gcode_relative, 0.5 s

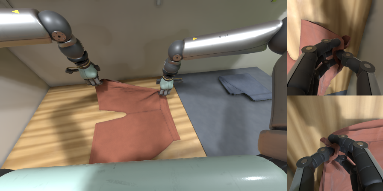R 535 -151 78, 12 2 -99, -99 -7 -12, 3, tips 0 -10 144, 23 -3 143, 0 10 147, -23 -2 145. L 554 248 178, 24 3 -97, 97 7 24, 3, tips 0 11 143, 23 1 144, 0 -10 148, -23 0 146. Base. Head -3 52. Camera 130 -4 574, 61 -3 -79, -5 -100 0

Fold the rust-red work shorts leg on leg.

T1 G91 G1 X-10.2 Y-1.1 Z10.8 A-0.1 B-1.9 C-0.3 S0.0
T2 G91 G1 X-37.0 Y-2.9 Z23.9 A0.2 B-3.9 C-0.1 S0.0
